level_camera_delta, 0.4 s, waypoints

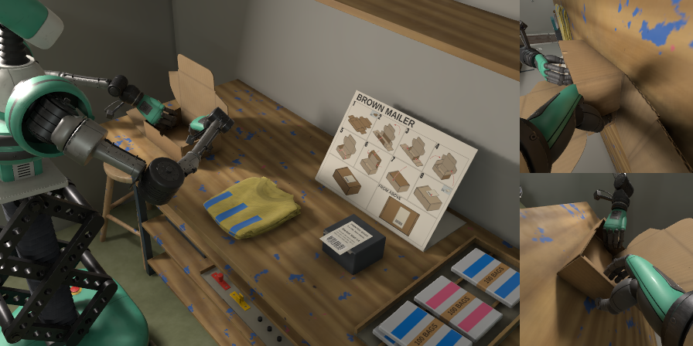R -185 1012 1603, 3 94 33, -64 -23 73, 48, tips 15 16 124, 21 80 125, 4 78 125, -12 78 121, -28 80 109. L -315 1036 1773, 58 63 51, -54 -16 83, 0, tips 12 -40 124, 21 -53 125, 4 -50 125, -11 -47 120, -27 -49 110. Base. Camera 1060, 0 58 82, 100 0 0

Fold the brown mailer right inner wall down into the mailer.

R512517507497499467487t501509499i500494500m500496500r500494500l500494500 L499508502502501499500t499461477i498523488m501513492r500502499l499499500 B500500500
